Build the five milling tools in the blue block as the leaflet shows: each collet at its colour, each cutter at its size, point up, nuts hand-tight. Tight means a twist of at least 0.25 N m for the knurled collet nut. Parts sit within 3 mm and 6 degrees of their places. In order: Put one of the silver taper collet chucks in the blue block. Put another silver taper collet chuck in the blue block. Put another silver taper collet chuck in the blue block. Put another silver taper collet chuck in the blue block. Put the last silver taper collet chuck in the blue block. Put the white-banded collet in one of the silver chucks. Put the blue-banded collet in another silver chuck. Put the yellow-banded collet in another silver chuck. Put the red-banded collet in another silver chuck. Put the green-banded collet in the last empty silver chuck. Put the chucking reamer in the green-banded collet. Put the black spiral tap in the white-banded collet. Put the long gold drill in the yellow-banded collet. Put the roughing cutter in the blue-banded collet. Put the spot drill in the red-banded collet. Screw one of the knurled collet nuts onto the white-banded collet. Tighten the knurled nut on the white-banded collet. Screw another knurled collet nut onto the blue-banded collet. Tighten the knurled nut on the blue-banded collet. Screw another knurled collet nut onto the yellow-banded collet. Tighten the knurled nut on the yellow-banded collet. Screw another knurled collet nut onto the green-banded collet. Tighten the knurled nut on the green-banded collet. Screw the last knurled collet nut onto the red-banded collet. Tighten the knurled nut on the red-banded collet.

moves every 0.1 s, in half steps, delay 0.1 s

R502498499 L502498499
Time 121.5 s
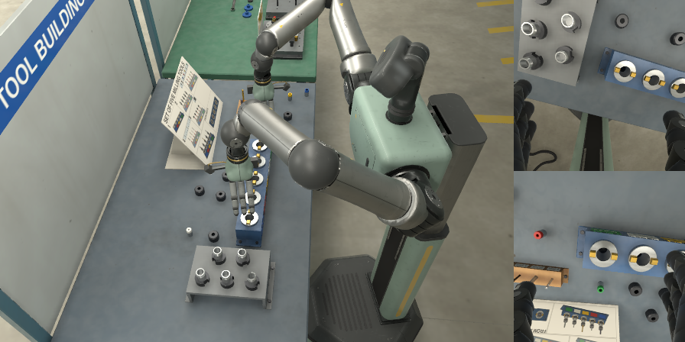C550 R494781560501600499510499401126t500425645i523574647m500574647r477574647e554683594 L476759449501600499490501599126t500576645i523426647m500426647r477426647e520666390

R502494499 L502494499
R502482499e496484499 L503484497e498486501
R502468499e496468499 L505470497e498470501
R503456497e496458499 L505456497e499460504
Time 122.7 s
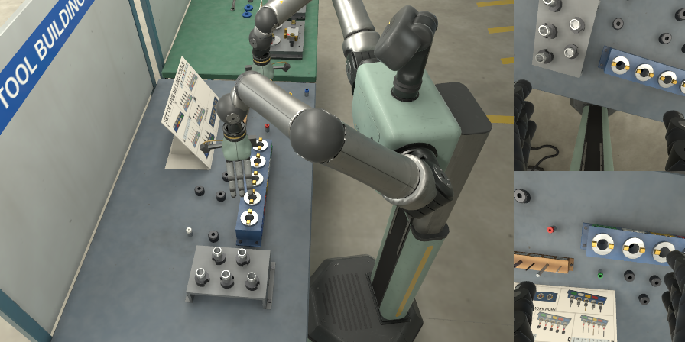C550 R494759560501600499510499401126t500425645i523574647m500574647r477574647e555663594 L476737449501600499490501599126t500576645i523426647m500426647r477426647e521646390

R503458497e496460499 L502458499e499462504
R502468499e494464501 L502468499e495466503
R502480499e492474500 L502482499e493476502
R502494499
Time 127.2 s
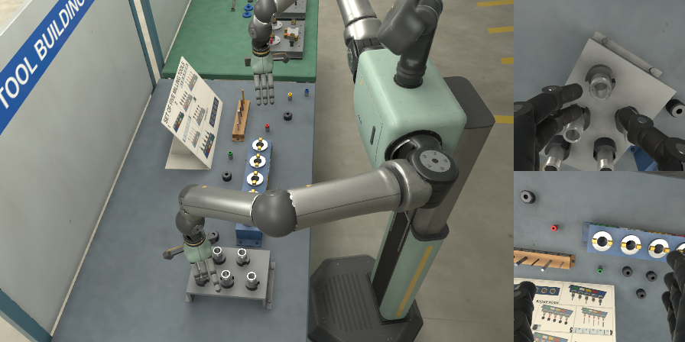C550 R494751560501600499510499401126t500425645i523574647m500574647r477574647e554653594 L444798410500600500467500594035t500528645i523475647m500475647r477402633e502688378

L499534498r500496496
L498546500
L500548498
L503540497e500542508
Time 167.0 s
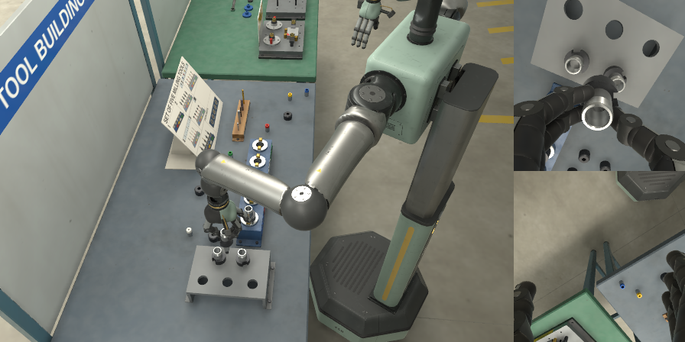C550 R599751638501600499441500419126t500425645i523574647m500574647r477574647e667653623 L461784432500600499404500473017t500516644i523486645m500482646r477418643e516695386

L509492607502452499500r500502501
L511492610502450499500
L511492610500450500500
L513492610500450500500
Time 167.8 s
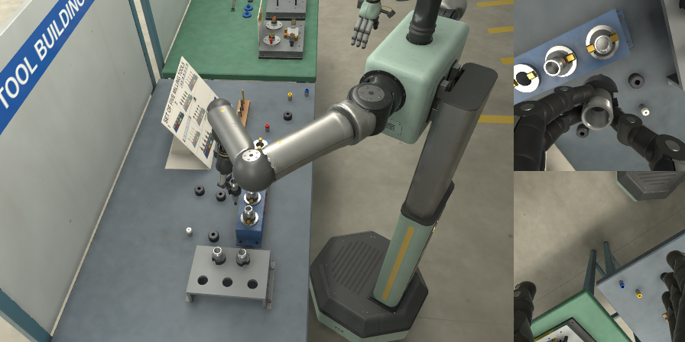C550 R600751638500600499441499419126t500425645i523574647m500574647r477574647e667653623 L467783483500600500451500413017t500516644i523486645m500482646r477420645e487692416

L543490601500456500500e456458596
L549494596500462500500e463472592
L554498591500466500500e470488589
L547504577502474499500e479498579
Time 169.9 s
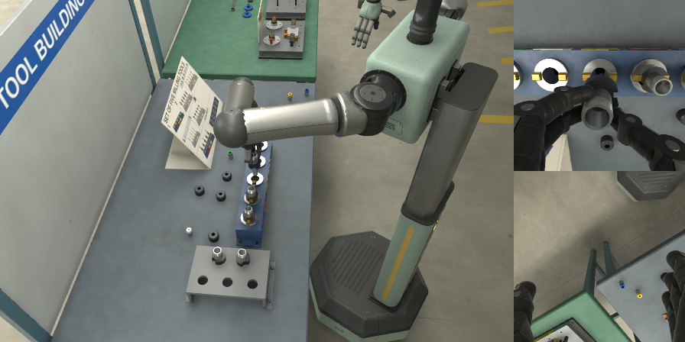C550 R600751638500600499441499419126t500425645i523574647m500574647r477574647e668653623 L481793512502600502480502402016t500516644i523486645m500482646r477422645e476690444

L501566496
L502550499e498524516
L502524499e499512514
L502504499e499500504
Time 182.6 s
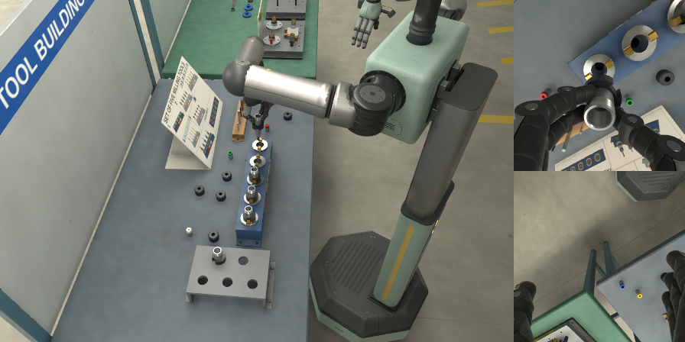C550 R600751638500600499441499419126t500425645i523574647m500574647r477574647e668653623 L485785558500600501429501429016t500518644i523488646m500484647r477422645e480687489

L503522497503498497500
L505548497505496495500
L503566495503496495500e499540504
Re493498502 L501572496503498497500e503540511
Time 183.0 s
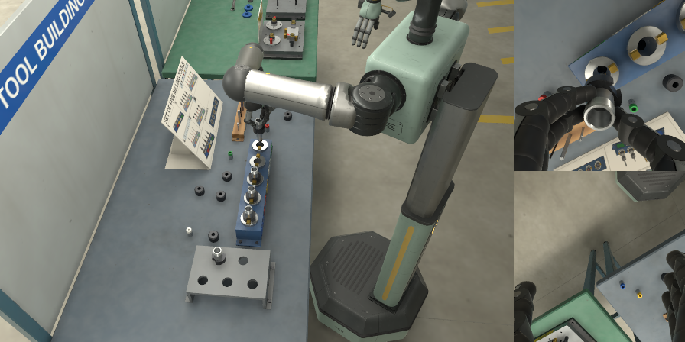C550 R600751638500600499441499419126t500425645i523574647m500574647r477574647e668653623 L486795558503600503431504428016t500518644i523488646m500484647r477422645e480693489

L500564498
L500552498
L500526498
hold
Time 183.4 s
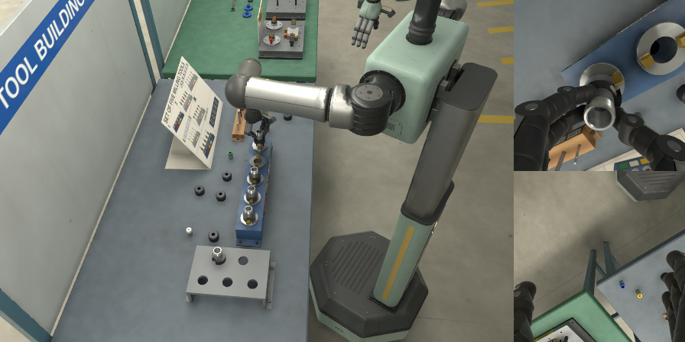C550 R600751638500600499441499419126t500425645i523574647m500574647r477574647e668653623 L486807558504600503431505428016t500518644i523488646m500484647r477422645e480699490

hold
L501494496
hold
hold
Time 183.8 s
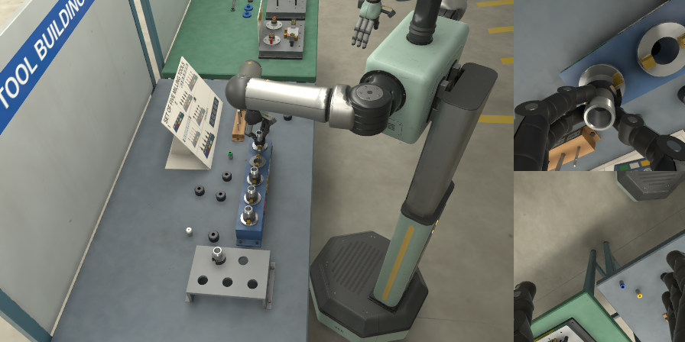C550 R600751638500600499441499419126t500425645i523574647m500574647r477574647e668653623 L486807558504600504431505428016t500518644i523488646m500484647r477422645e480700490

hold
L501498496
L501500496
L500504498
L500506498
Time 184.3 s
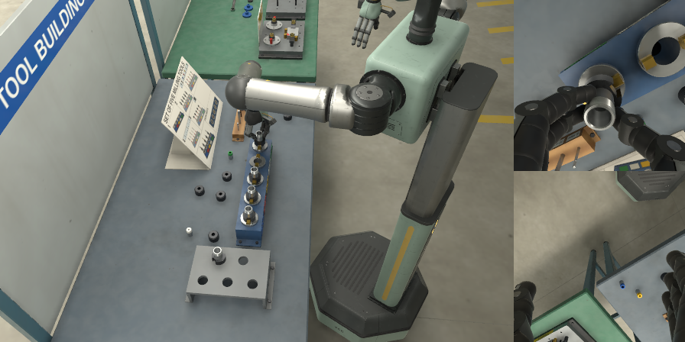C550 R600751638500600499441499419126t500425645i523574647m500574647r477574647e668653623 L486808558504600504431505428016t500518644i523488646m500484647r477422645e481700490

L501508496
L503506497
L501506496i500521490m500530484
L501504496
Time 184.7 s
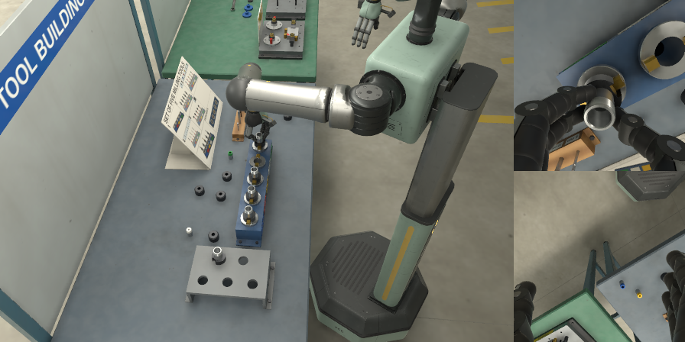C550 R600751638500600499441499419126t500425645i523574647m500574647r477574647e668653623 L486810558504600504431505428016t500518644i523488646m500484647r477422645e481702491

hold
L500496498
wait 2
L500500498t500484494i500511496m500516494
Lt500501500i500501500m500501500
Li500499500m500499500
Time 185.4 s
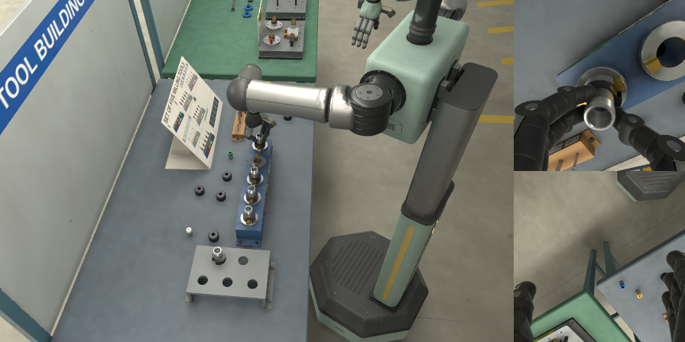C550 R600751638500600499441499419126t500425645i523574647m500574647r477574647e668653623 L486811558504600504431505428016t500518644i523488646m500484647r477422645e481702491

hold
Lt500500499i500499499m500500499
Lm500499500
Lt500504500i500495500m500495500r500498499
Lt500510500i500487500m500490499r500488493
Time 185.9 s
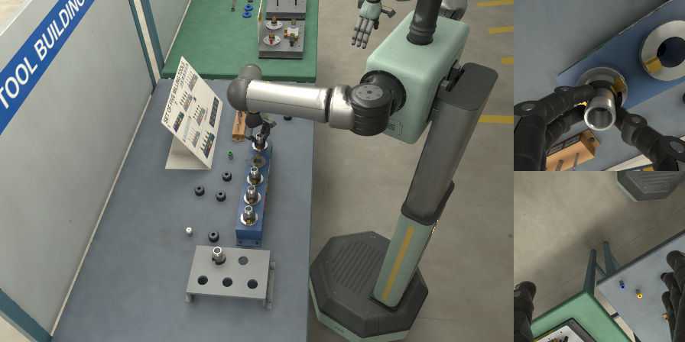C550 R600751638500600499441499419126t500425645i523574647m500574647r477574647e668653623 L486811558504600503431505428021t500521644i523485646m500481647r477422645e481702491

Lt500511500i500485500m500492499r500483491
L501498496t500507500i500491500m500496499r500484490
Lt500501500i500498500m500499500r500487491
Lr500495496
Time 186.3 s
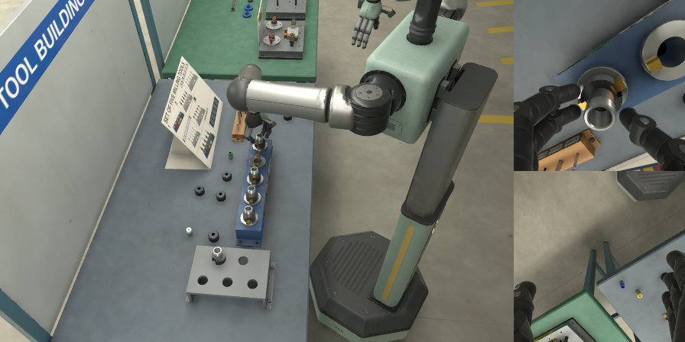C550 R600751638500600499441499419126t500425645i523574647m500574647r477574647e668653623 L486811558504600504431505428038t500530644i523472646m500474646r477405635e481702491

Lt500498501r500492493
Lr500496497
Lr500496497
hold
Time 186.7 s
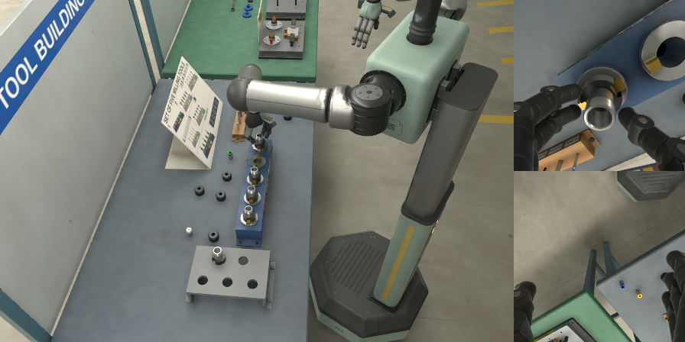C550 R600751638500600499441499419126t500425645i523574647m500574647r477574647e668653623 L486811558504600504431505428037t500528645i523474646m500474646r477399631e481702491

L501484496
L501458496
L496442481r500498498
L490444448
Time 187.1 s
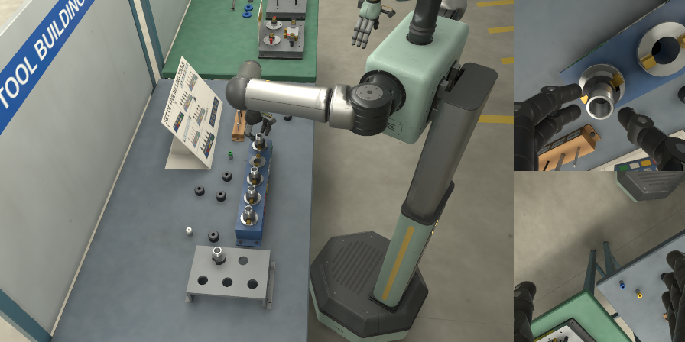C550 R600751638500600499441499419126t500425645i523574647m500574647r477574647e668653623 L486804557503600504431505428037t500528645i523474646m500474646r477399631e480698488

L480458419500498500500e477466426
L474480401e477474414
L473496391
L473502389498498501500
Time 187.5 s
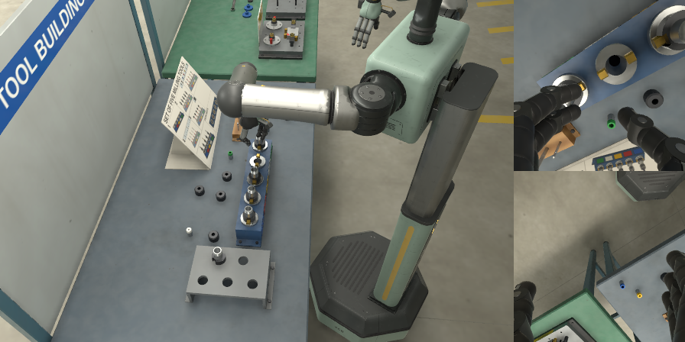C550 R600751638500600499441499419126t500425645i523574647m500574647r477574647e668653623 L482799541503600504432505427037t500528645i523474646m500474646r477399631e476693475

L473500391
L472498393
L472498393498498500500
L472500393e513490411
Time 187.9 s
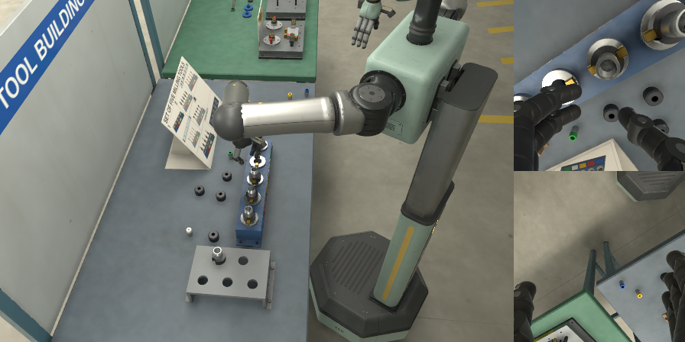C550 R600751638500600499441499419126t500425645i523574647m500574647r477574647e668653623 L476799517502600503432504426037t500528645i523474646m500474646r477399631e475692452

L473500391498498501500
L472498393
L473500391498498501500
L473500391500496502500
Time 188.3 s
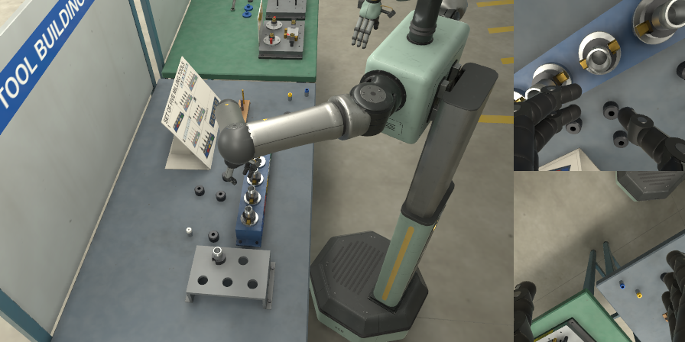C550 R600751638500600499441499419126t500425645i523574647m500574647r477574647e668653623 L469799494502600502434503425037t500528645i523474646m500474646r477399631e480691431

L475500391
L475500391498498501500
L473500391
L474498395498498501500
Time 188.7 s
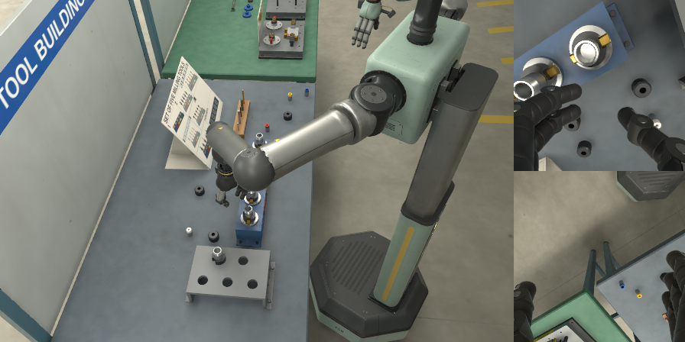C550 R600751637500600499441499419126t500425645i523574647m500574647r477574647e668653623 L464799470501600501435502424037t500528645i523474646m500474646r477399631e489693412

L474498393
L474498393498498501500
L472500393
L474500395
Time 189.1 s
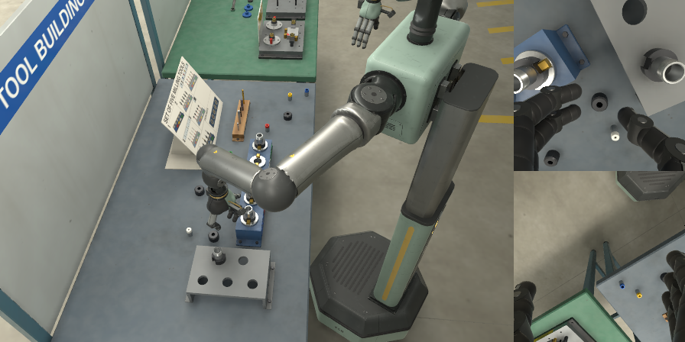C550 R600751637500600499441499419126t500425645i523574647m500574647r477574647e667653623 L458799447500600501436501423037t500528645i523474646m500474646r477399631e500695398

L479498407498498501500
L484498428
L490498456
L496498481500500500500
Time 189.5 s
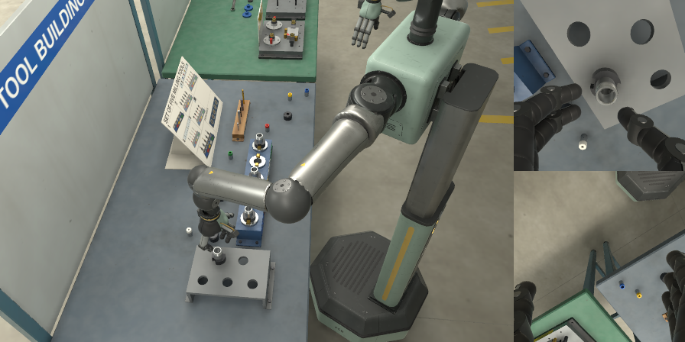C550 R600751637500600499441499419126t500425645i523574647m500574647r477574647e667653623 L453799429500600500437500423037t500528645i523474646m500474646r477399631e508697391

L501498496
hold
hold
hold
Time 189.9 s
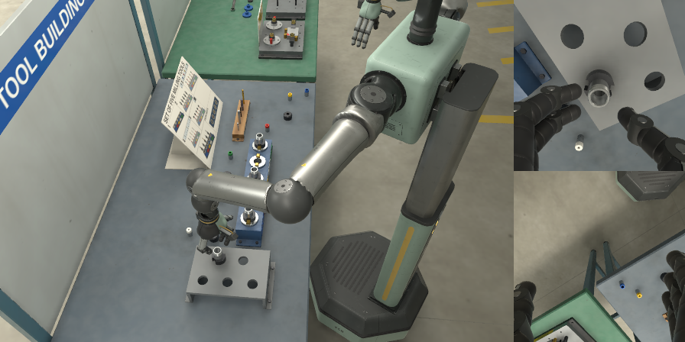C550 R600751638500600499441499419126t500425645i523574647m500574647r477574647e667653623 L453799428500600500437500423037t500528645i523474646m500474646r477399631e508697391

hold
L502498500
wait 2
L502498500
hold
L502500500500498500500
L500510502500488500500
L497522503500480500500
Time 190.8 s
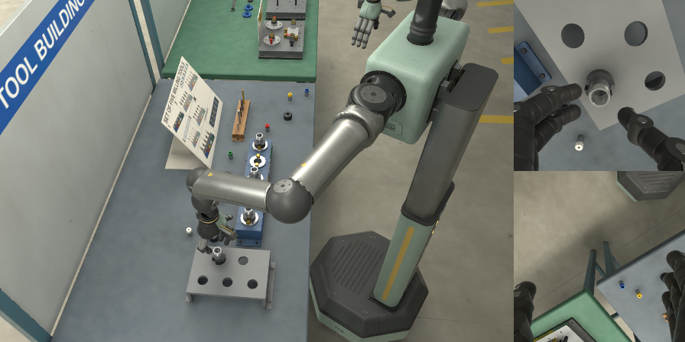C550 R600751637500600499441499419126t500425645i523574647m500574647r477574647e667653623 L453800429500600500438500422037t500528645i523474646m500474646r477399631e508697392

L497536503500486500500
L500544502
L502540500
L502530499
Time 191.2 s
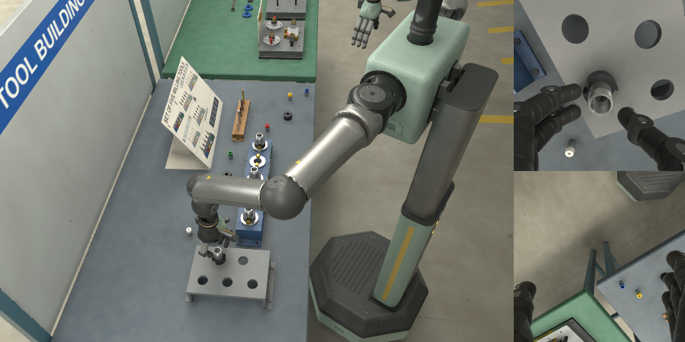C550 R600751638500600499441499419126t500425645i523574647m500574647r477574647e667653623 L452807429501600500445500417037t500528645i523474646m500474646r477399631e505697394

L504516499
hold
L502498500
hold
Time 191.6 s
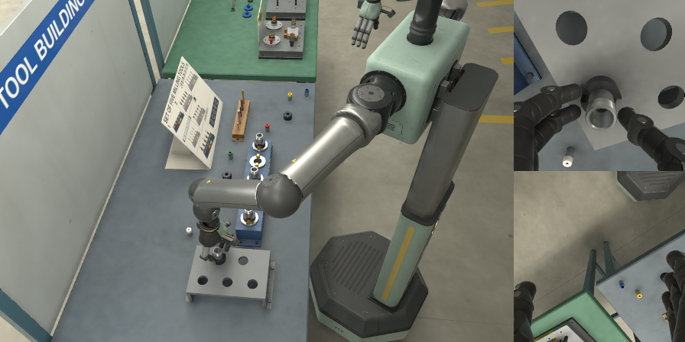C550 R600751637500600499441499419126t500425645i523574647m500574647r477574647e667653623 L452811429501600500445500417037t500528645i523474646m500474646r477399631e503697396

Lt500498500m500501500r500498498
Lt500494500i500504501m500505500
Lt500491500i500508501m500508500
Lt500489500i500511500m500511500
Lt500489500i500512500m500512500
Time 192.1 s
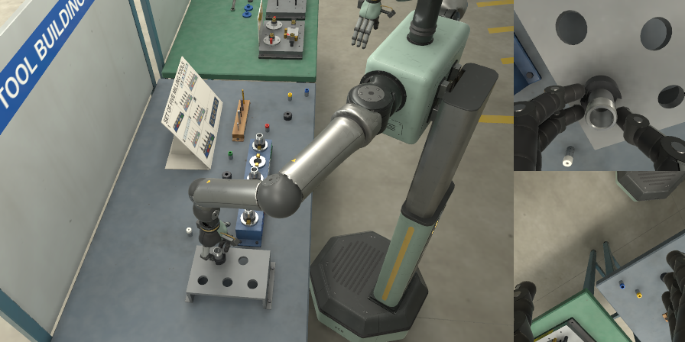C550 R600751637500600499441499419126t500425645i523574647m500574647r477574647e667653623 L452811429500600500445500417026t500522645i523478647m500479646r477400631e503697396

Lt500497499i500502499m500501500r500498498
Lt500487494i500507496m500508496r500500499
Lt500477488i500513493m500517492r500503502
L502494499t500470482i500520490m500524488r500505504
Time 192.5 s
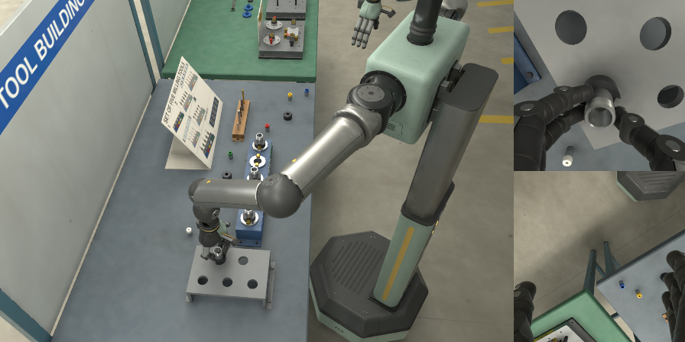C550 R600751637500600499441499419126t500425645i523574647m500574647r477574647e667653623 L452811429500600500445500417019t500519645i523486645m500482647r477402633e503697396

L502472499t500475486i500516493m500521490r500505504
L502446500t500477489i500516494m500521491r500504503
L504416501t500475487i500519492m500524489r500503502
L507398506t500472486i500521491m500527488
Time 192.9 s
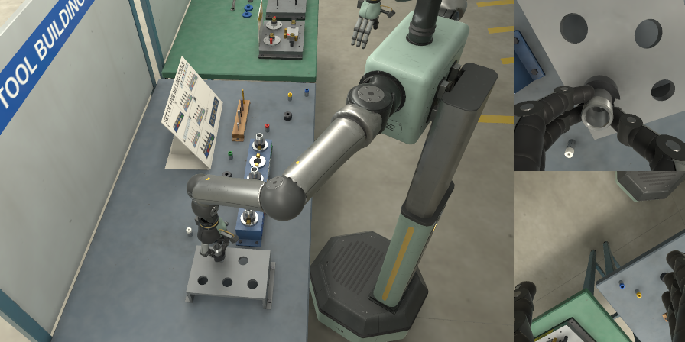C550 R599751637501600499441500419126t500425645i523574647m500574647r477574647e667653623 L452802429500600500444500417017t500516643i523486645m500482646r477410639e507696392

L513406530500494500500t500472485i500522490
L521428559500490500500m500527487r500502501
L525454582500486500500r500503501
L530472598500484500500
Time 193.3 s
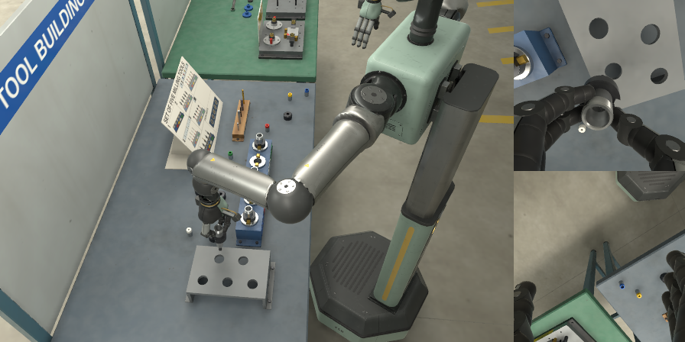C550 R600751637500600499441499419126t500425645i523574647m500574647r477574647e667653623 L455787440499600501450500413016t500516643i523487645m500482646r477413641e507695392

L533480601499482498500r500504502
L535482601500480498500r500506503
L535480601500478500500r500507503e453484550
L534482599500478500500e451478558
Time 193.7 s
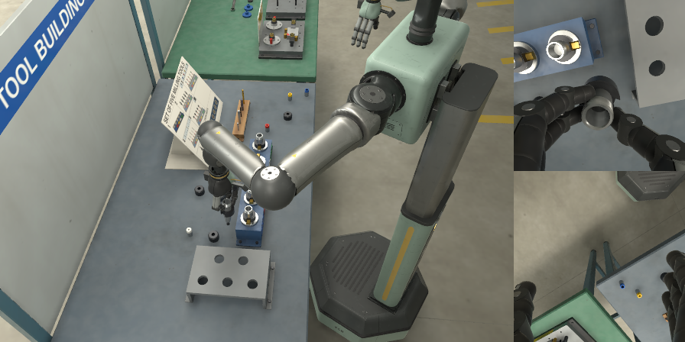C550 R599751638501600499441499419126t500425645i523574647m500574647r477574647e667653623 L461784459500600500461500408016t500516643i523487645m500482646r477417643e500694399

L533480603502478499500r500504502
L533482601502478499500
L534482599500476500500e452474581
L535482601500476500500e453460592
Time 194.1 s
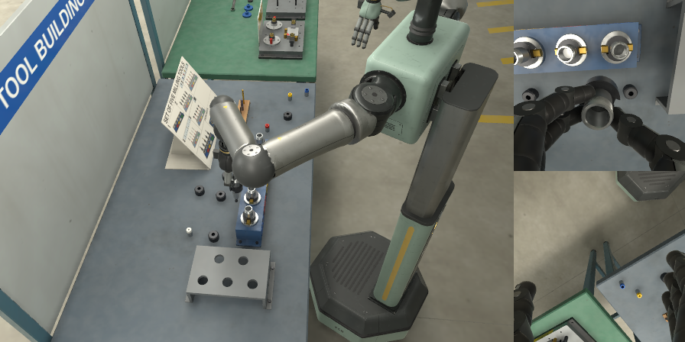C550 R600751638500600499441499419126t500425645i523574647m500574647r477574647e667653623 L468781481500600500477500403016t500516643i523487645m500482646r477422645e489690412

L533478601502478499500e460458595
L534480597502478499500e467468593
L534482597502478500500e473464603
L534484599500478500500e477470604
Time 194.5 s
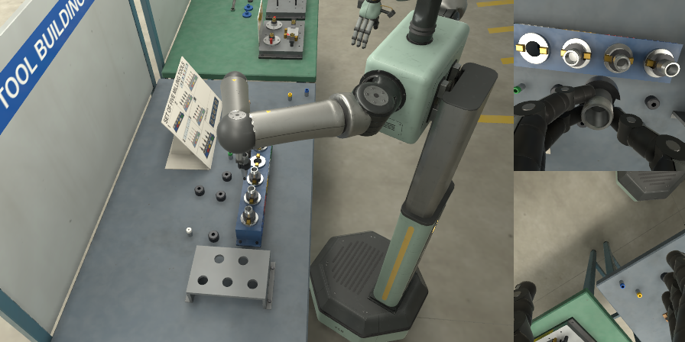C550 R600751638500600499441499419126t500425645i523574647m500574647r477574647e667653623 L474778503500600500494500400016t500516643i523487645m500482646r477422645e480682431

L532486598500480498500e484480607
L532494598502482499500e490494602
L530512590502484500500e493506595
L528528581502486500500e497518590
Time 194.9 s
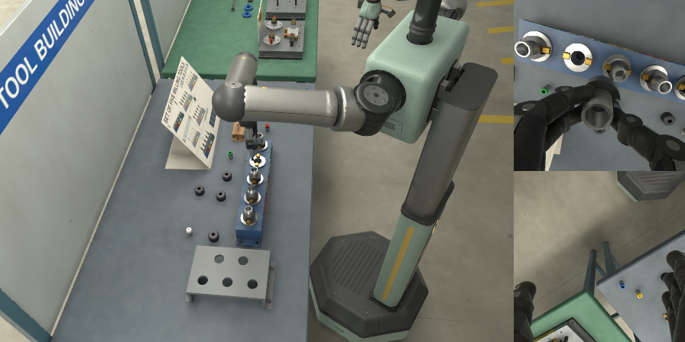C550 R600751638500600499441499419126t500425645i523574647m500574647r477574647e668653623 L481778527500600500511500401016t500516643i523487645m500482646r477422645e476678459

L518538552e499524564
L509538523502496500500e500524535
L502522500
L499504496t500473486m500528486
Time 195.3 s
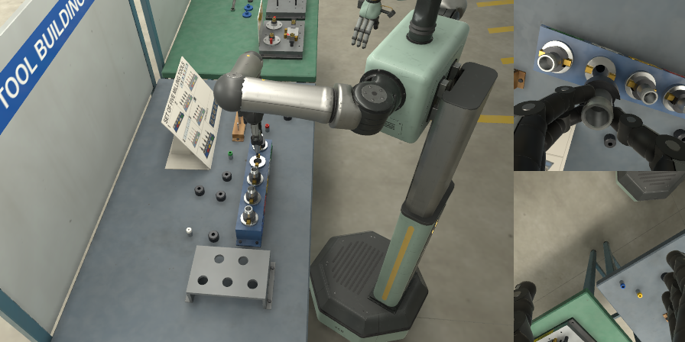C550 R600751638500600499441499419126t500425645i523574647m500574647r477574647e668653623 L484786535499600500515500401016t500516643i523487645m500482646r477422645e476682468

hold
L503496497
L503500497
L499520494505498497500
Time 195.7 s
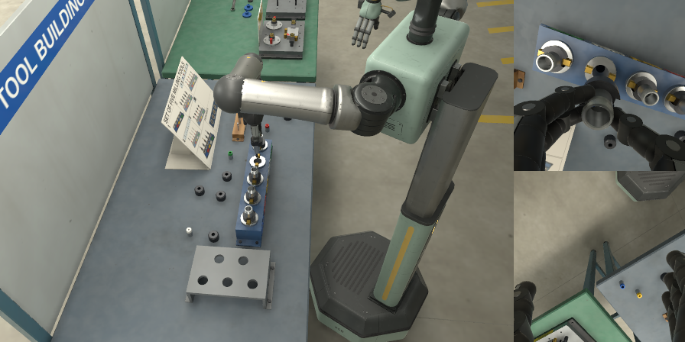C550 R600751638500600499441499419126t500425645i523574647m500574647r477574647e668653623 L484786534499600500515500401016t500516644i523487645m500482646r477422645e476683468

L496544491510496494500
L496564491510498494500
L498570493
Re493498502 L500564498502498499500e501536513
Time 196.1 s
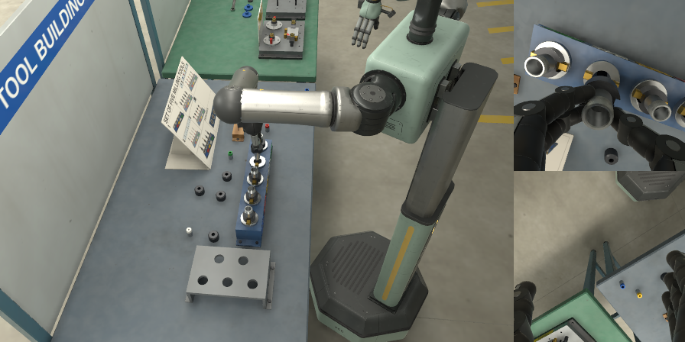C550 R600751638500600499441499419126t500425645i523574647m500574647r477574647e668653623 L483799533503600505516505401016t500516644i523487645m500482646r477422645e475692465

L502550500e501530515
L502526499e501518506
Le499506504
hold
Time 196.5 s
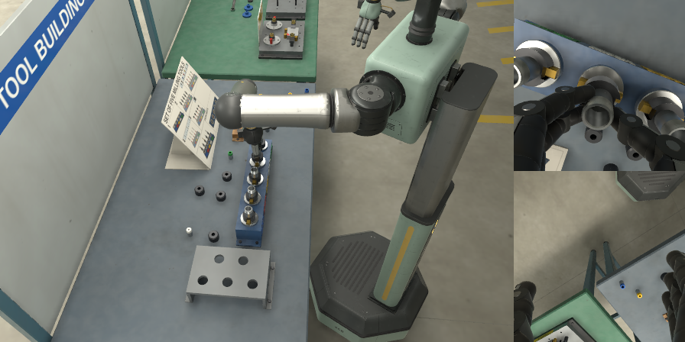C550 R600751638500600499441499419126t500425645i523574647m500574647r477574647e668653623 L483807534503600506517505402016t500516644i523487645m500482646r477422645e475696466

hold
hold
hold
L500496498
